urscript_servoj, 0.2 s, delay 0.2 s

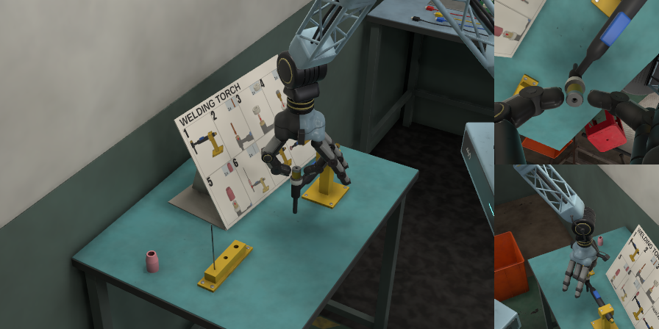R joints -23 36 -47 129 49 35 118, 535 -135 172, 0 0 -100, -100 -2 0, 28, tips 0 -28 158, 30 110 168, 0 24 160, -30 108 170. Torso joints 587. Camera 631 1297 1196, 1 -82 -57, -100 -1 0
servoj([-0.4082, 0.6353, -0.8141, 2.2472, 0.8563, 0.6060, 2.0634])
rq_move(208)
set_thumb([0.000, -0.028, 0.158])
set_index([0.030, 0.110, 0.168])
set_middle([0.000, 0.024, 0.160])
set_ring([-0.030, 0.108, 0.170])
set_torso([0.587])

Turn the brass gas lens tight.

servoj([-0.2552, 0.5603, -0.6229, 2.2451, 0.6641, 0.5208, 1.4224])
set_thumb([0.000, -0.027, 0.158])
set_index([0.030, 0.123, 0.158])
set_middle([0.000, 0.025, 0.160])
set_ring([-0.030, 0.124, 0.157])
